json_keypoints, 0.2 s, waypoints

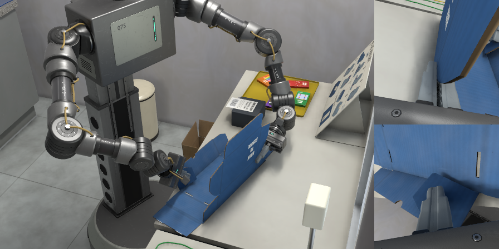R 482 -99 54, -8 67 -73, 26 -69 -67, 0. L 606 130 71, 15 -94 -31, -98 -19 9, 3. Base. Camera 1507 -934 1252, -62 51 -59, 66 75 -4
{"right": {"points": [492.5, -179.8, 142.1, 479.7, -92.0, 60.7, 485.0, -105.9, 47.3]}, "left": {"points": [587.4, 242.7, 108.1, 594.5, 127.8, 72.3, 616.8, 132.1, 70.3]}, "base": [0.0, 0.0, 0.000]}

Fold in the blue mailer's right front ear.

{"right": {"points": [489.3, -178.7, 141.5, 477.7, -90.7, 60.2, 482.7, -104.6, 46.8]}, "left": {"points": [586.5, 242.2, 107.5, 595.4, 127.6, 71.5, 615.0, 131.4, 69.8]}}
